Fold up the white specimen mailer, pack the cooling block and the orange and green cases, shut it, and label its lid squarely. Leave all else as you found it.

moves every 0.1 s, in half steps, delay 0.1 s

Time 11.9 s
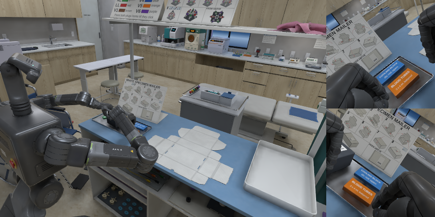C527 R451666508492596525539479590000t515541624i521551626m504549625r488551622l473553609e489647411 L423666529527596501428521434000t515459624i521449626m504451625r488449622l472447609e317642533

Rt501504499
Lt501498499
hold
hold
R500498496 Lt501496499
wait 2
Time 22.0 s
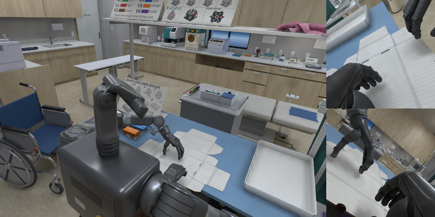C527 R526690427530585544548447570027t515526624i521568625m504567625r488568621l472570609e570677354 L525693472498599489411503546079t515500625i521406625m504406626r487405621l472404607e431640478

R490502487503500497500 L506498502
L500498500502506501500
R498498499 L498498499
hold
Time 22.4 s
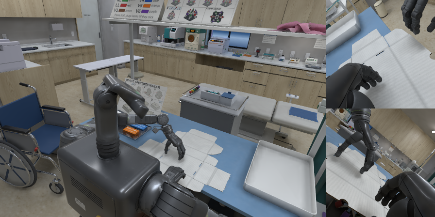C527 R525690425531584545547446569027t515526624i521568625m504567625r488568621l472570609e569679353 L526693472496599490416502553079t515500625i521406625m504406626r487405621l472404607e434640477

hold
hold
L500498496
L500498494
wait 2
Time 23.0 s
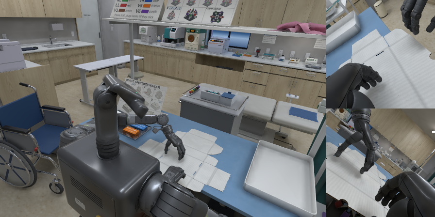C527 R525690426531584545547446569027t515526624i521568625m504567625r488568621l472570609e569679353 L526693472496599490415502553079t515500625i521406625m504406626r487405621l472404607e434640477

hold
R499514497503500499500e496510479 L500502500
R501528498505498498500e490518461 L499506502500498500500
R503538499505498498500e490516460 L499510502
R504538501506498496500e498508473 L500512500
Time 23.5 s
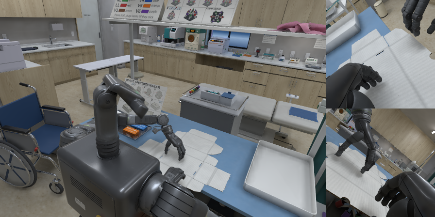C527 R525694426531583547546444569027t515526624i521568625m504567625r488568621l472570609e568681348 L526694472496599490415502553079t515500625i521406625m504406626r487405621l472404607e434640477

R506534507 L500516500
R510530513503498497500 L500520500
R515516521 L499520502
R519506527 L500518500
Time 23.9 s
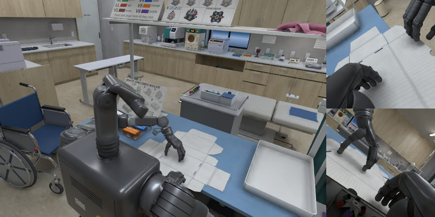C527 R527700427532581549545442568027t515526624i521568625m504567625r488568621l472570609e568681346 L526697472496599490415502553079t515500625i521406625m504406626r487405621l472404607e434642477

R520498530 L498520499m500499500
R522494530 L498522499
R518478525497502503500e512486520 L496524500
R513458520491502507500 Lt501499500
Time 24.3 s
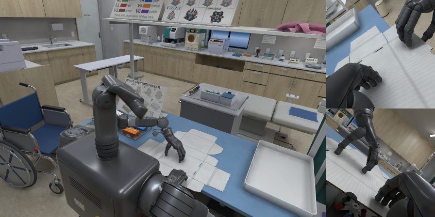C527 R531700433532581549545441568027t515526624i521568625m504567625r488568621l472570609e570679348 L527697472497600491415502553080t515502624i521406625m505407625r487405621l472404607e435643477

R509450516482500512500t500502500 Lm499497501
R512454520474500517500 L496522500t501498500
R514464523470500520500t501506500 Lm499496501
R516472526468500522500t501508500e512474541
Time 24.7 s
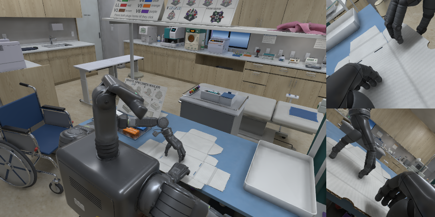C527 R532694435527588540549452573031t514521625i521568625m504567625r488568621l472570609e571676353 L527697472497600491415502553080t515502624i521406625m504407624r487405621l472404607e435643477

R519478529468500522500t501509499e513470542
R522476532468500522500t502511499e516460547 Lm499497502
R524478537468500522500t502511498e514462546 Lt501498500
R529480542470500522500t502511498e509464547
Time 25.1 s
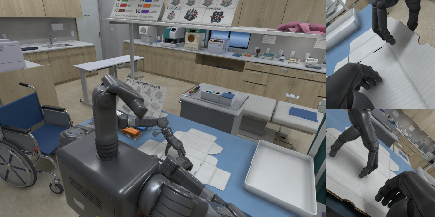C527 R535689439512598518554478582030t514523625i521568625m504567625r488568621l472570609e574669363 L527697473497600491415502552081t515502624i521406625m504405625r487405621l472404607e435643476

R530484544470500520500t502510498
R529488542475500520500 Lt501497501
R526494538479500515500
R526498536485500511500t502508499
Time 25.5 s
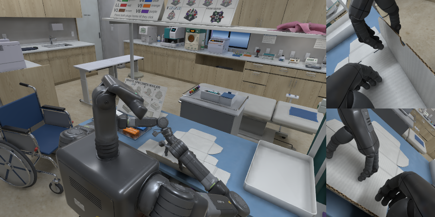C527 R539687445501600501555499584026t515526624i521568625m504567625r488568621l472570609e574665368 L527697473498600491415503552081t515501624i521406625m504405625r487405621l472404607e435643477

R526502536489500506500 Lm500498501
R525506534493502506500
R511508515
R494510493500500500500 Lm500499502
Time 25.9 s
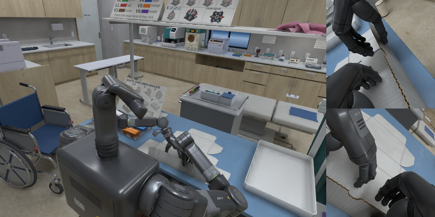C527 R543687451495600492555509583025t516527625i521568625m504567625r488568621l472570609e574663373 L527697473498600491415503552081t515501624i521406625m504405625r487405621l472404607e435643477

R485508479503500497500 Lt501497501
R483508474504500495500t500504499
R490504483 Lm500499501
R497504492t500502499
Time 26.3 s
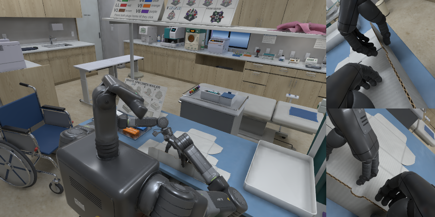C527 R541688449496600494555508583022t516530624i521568625m504567625r488568621l472570609e574664371 L527697473498600491415503552080t515501625i521406625m504405626r487405621l472404607e435643477

hold
Rt500501499
hold
Rt499501500
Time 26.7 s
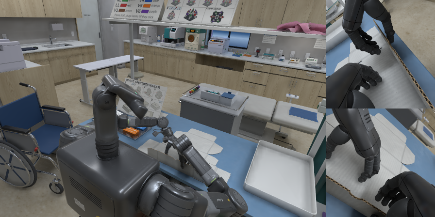C527 R540688448496600494555507583024t516528624i521568625m504567625r488568621l472570609e574665370 L527697473498600491415503552080t515501625i521406625m504405626r487405621l472404607e435643477

Lt501497500
Rt499501500
hold
Ri500499500m500499500l500499500
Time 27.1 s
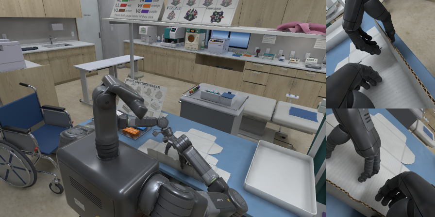C527 R540688448496600494555507583026t515526624i521568625m504567625r488568621l472570609e574665370 L527697473498600491415503552080t515501624i521406625m504405625r487405621l472404607e435643477

R502512501i500498500r500494500l500494500
R502528501t501513497i500493498m500497499 Lt500496500
R503540499502498501500t502525492i499488496m500494498
R503542499t504533487i499485495m500493497
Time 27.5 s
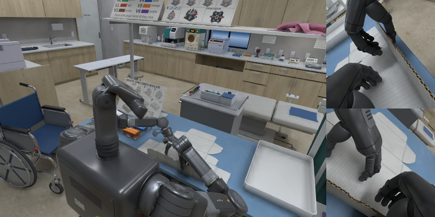C527 R540691448496600494555507583023t515527624i521565625m504566625r488564621l472565609e573666370 L527697473498600491415503552081t515501624i521406625m504405625r487405621l472404607e435643477

R503534499500498500500t503526489i499491497
R502522501500496500500t503522489i500493497m500496498 Lm500500501
Rt503517492i500489496l500498500 Lt501496501
R502516501500494500500t503518492i500486494m500496499r500497500l501497499
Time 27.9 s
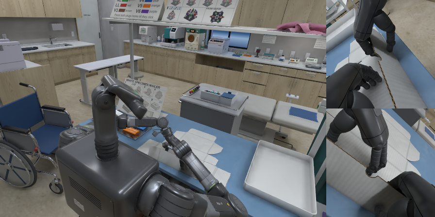C527 R540695447496600495553506585000t516545618i521557622m504559622r488562621l472564609e573668366 L527697473498600491415503552081t514501624i521406625m503405625r487405621l472404607e434643477

R500518500497494501500i499485494 Lm501501500
R499518497497492501500 Lt502496501
R497518497497492501500t503519490i499488495e506498490
R498518495497492501500 Lm501501501
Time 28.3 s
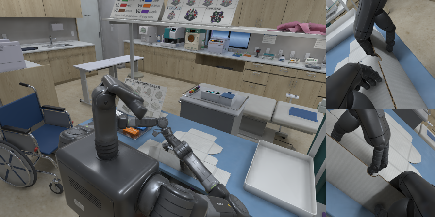C527 R540695447496600495550506586000t516546618i520557623m504558622r488559621l473561608e574668366 L527697473497600491415502552081t514501624i521406625m503405625r487405621l472404607e435643477

R498518495497494501500t503518491i500487495
Ri500486494m501496499
Lt502495501
Lm501501502
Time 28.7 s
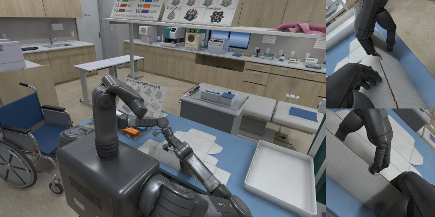C527 R539695446496600496547505588000t516548618i520559623m504559623r488559621l473561608e575667365 L527697473497600491415502552081t515501624i521406625m504405625r487405621l472404607e435643477

Rt503516492i500484494m500495498
Rt502510496i500490497m500497499 Lm501502502
R499512497t500502499i500498499m500499500
R499506497498498499500t500499500i500501500m500501500r500501500l500501500
R499502497t500499500i500501500m500502500r500502500l500502500
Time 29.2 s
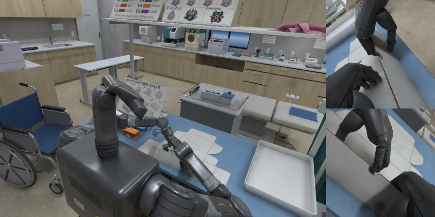C527 R539696446496600496547506588000t516546618i519560624m504559623r488559621l473561608e575667364 L527697473498600491415503552080t515501625i521406625m504405625r487405621l472404607e435643477

R502498501t500500499i500502500m500503500r500503500l500503500
R502496501t500501499i500503500m500503500r500503500l500503500
Rt500499499i500503500r500504500l500504500 Lm500502501
Ri500501500 Lt501495500
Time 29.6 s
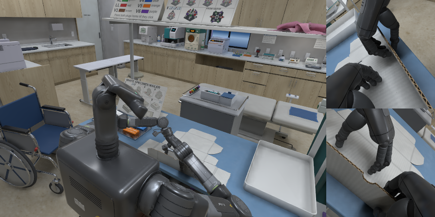C527 R539696445497600495546506589006t516540619i520562624m504562623r488563621l473565608e575667364 L527697473498600491415503552080t516501625i521406625m504405625r487405621l472404607e435643477

Ri500499500
R501502503t499504498
R502508501t499505498
R502512501499500502500t499506498 Lt500494501
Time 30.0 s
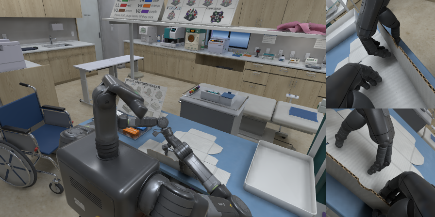C527 R539696445497600495546506589009t516538619i520562624m504563623r488565621l473567608e575667364 L527697473498600491415503552081t516501624i521406625m504405625r487405621l472404607e435643477

R504512501497500501500t500506498
Rt500507498
hold
Rt500501501i502505502m500503502l500500501
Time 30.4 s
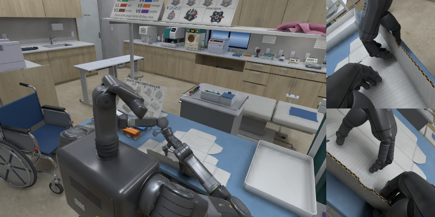C527 R539698445496600494546507589008t516539619i520561624m504563623r488565621l473567608e575668364 L527697473498600491415503552081t515501624i521406625m504405625r487405621l472404607e435643477

Rt499489505i501501502m500499502r500496500l500497501
Ri501500502l500496501
Rt500491503i500498501m500496501r500496500l500495500
Ri500497501m500496501r500496500l500495500
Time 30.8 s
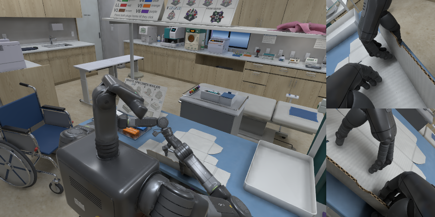C527 R539697445496600495546506589016t515531624i521561625m504563625r488562621l473565609e575668364 L527697473498600491415503552081t515501624i521406625m504405625r487405621l472404607e435643477

R500504500i500496500m500495500r500496500l500494500 L494524498499500504500m500503501
Ri500495500m500494500r500496500l500495500
Ri500493500m500494500r500496500l500494500 Lt500493501
Ri500494500m500495500r500496500l500495500
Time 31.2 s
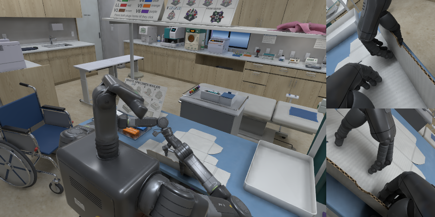C527 R539697446497600495546506589015t515527624i521557626m504557626r488557621l473558610e575668364 L527697473498600491415503552081t515501624i521406625m504405625r487405621l472404607e434643477

Rt500505499i500497498m500499499r500494500l500495500 Lm499503501
Rt501520494i500491495m500497497r500495500
Rt503533488i499484492m500494496
Rt504532485i498480490m500491495
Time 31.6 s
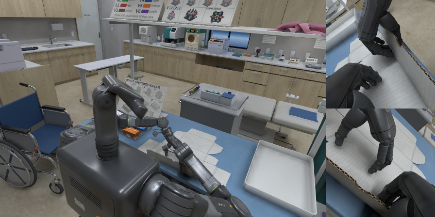C527 R539697446497600495546506589001t516537622i521553625m504552624r488551621l472552610e575668364 L527697473498600491415503552081t515501624i521406625m504405625r487405621l472404607e435643477

Rt503526487i498479489m501490494r501495498
Rt503527487i497477489m501488495l500498500
hold
Lt500492501
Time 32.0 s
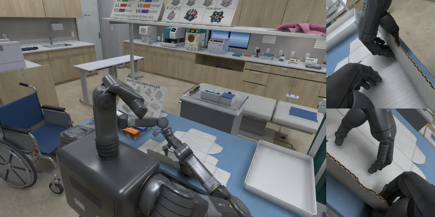C527 R539697446497600495546506589000t516539622i521552625m504551624r488549621l472551610e575668364 L527697473498600491415503552081t515501624i521406625m504405625r487405621l472404607e435643477

Rt503528486m503489494r500496498
hold
hold
hold
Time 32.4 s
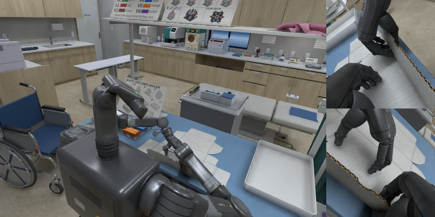C527 R540697446497600495546506589000t516538622i522551625m508551625r488548621l472549610e575668364 L527697473498600491415503552081t515501624i521406625m504405625r487405621l472404607e435643477

hold
L494494498t500493500i500505500m500505500r500504500l500503501
L494466500499498504500t500490500i500510500m500510500r500510500l501508503
R491502490 L490438504494492504500t500489500i500513500m500512500r500512500l500509502e489464511
R486502481 L485424511491486505500t500499500i500501500m500501500r500506500l500507501
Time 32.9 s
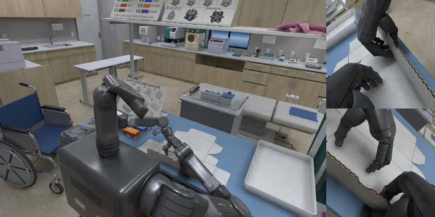C527 R540697446497600495546506589000t517538622i522551625m508550624r488548621l472549610e575668364 L527696473496599491415502552069t515495625i521411625m504410625r487410621l472408608e434642477

R477502471i497480489m497488493r501496498 L475428518489476506500t501485499i500507500m500503500r500505500l500506500
R475502466500502500500 L469438524486468507500t500499500i500503500r500502500l500501500
R472502463 L464450531484464509500t500497500i500504500m500505500r500503500l500503500
R474502464497502501500m501491495 L464458531481464510500t500497500i500502500m500501500l500502500
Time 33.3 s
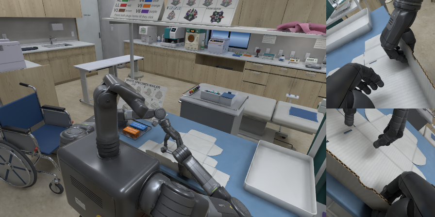C527 R536697441497600495547506588000t516538622i522551625m503549624r488547620l472549610e574669362 L522681477494598482407501536052t515485624i521420625m504417625r487418621l472416609e427634479

R474502464 L464464531481464510500t501481497i500509499m500504499
R475502466497502501500 L465468529481464510500t500501500i501500500m500502500
R475502466 L467472530484462509500i500497500m500502500
R477502467 L467474530484462509500e461482502
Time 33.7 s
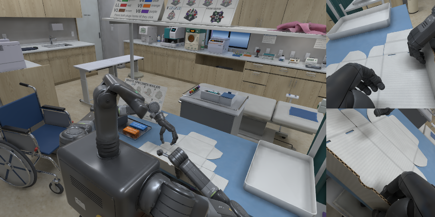C527 R532697436496600495547506588000t516538622i522551625m503549624r488547620l472549610e574671360 L516675482494595470401499516037t516475623i521425625m504420625r487420621l472418609e421632480

R480502470 L467478530482464508500e461482500
R481502473 L467482528482464508500
R484502476 L467484528482464508500
R485502479 L468486526482464508500
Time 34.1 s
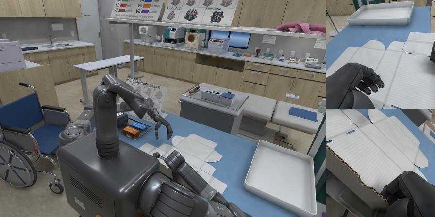C527 R528697431496600495548506588000t516538622i522551625m503549624r488546620l472549610e573672359 L509671487499591458401495491050t515485625i521421625m504420625r487420621l472418609e413629480

R488502482500502500500 L469490529482462508500
R491502486 L472492527482462508500
R493502491 L474496528483462506500
Rt502529486i497479489m502491494r500498499 L473498530481462503500
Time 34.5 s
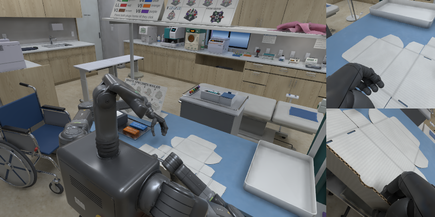C527 R526697428496600495549506587000t516538622i522551625m503549624r488546620l472549610e572673358 L504669492506585447406487468050t515485625i521421625m504421625r487420621l472418609e407628479

R498504495 L475502531480462501500
L478500534478462500500
R500506496 L480500535477464497500
R500508496500500500500e504498500 L481500536478464496500
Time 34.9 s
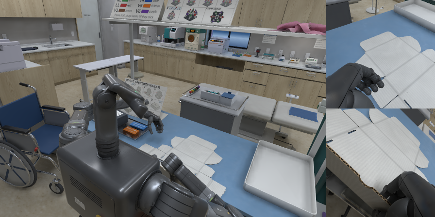C527 R526698427496600495549506587000t516538623i522551625m502548623r488546620l472549610e572673358 L499669498520577440417480448050t515485625i521421625m504421625r487420621l472418609e401628477

R500510496501500498500 L484502535477464493500e475504492
R499510497 L488500536475464492500e481502494
R499508497503498499500 L492500536476466490500
R499512497 L496502531474466490500
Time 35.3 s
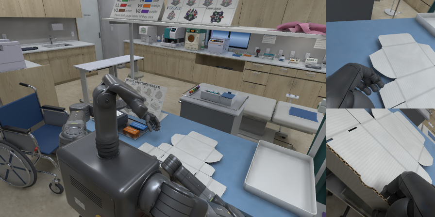C527 R526699427498600496549504587000t516537623i522551625m502548623r488546620l472549610e573673358 L497669505538566435431474433050t515485625i521421625m504421625r487420621l472418609e396629476

R499512497503500499500 L502502529472468489500
R499514497501500498500t501529486m503490495 L504504523470470488500
R501514498501500498500i497480490 L510512519471474486500
R501516498 L516520515467476485500
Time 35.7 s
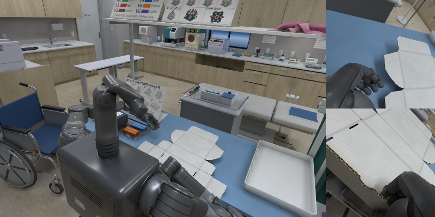C527 R526700428499600499549502587000t516537623i522551625m502548623r488546620l472549610e573674356 L497669512558548435445464425050t515485625i521421625m504421625r487420621l472418609e395633475

R501516498501500498500 L520528510465478484500
R501516498 L523530507466482482500
R501514498500498500500 L516520504479488487500
L508508501491496494500
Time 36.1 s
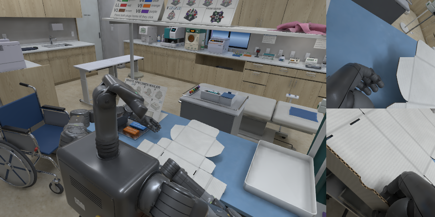C527 R526702428500600501549499587000t516537623i521550625m502548624r488546620l472549610e572675356 L501673514570529435450455426050t515485625i521421625m504421625r487420621l472418609e397638475

hold
Rt501531485i498482491m503490493
hold
hold
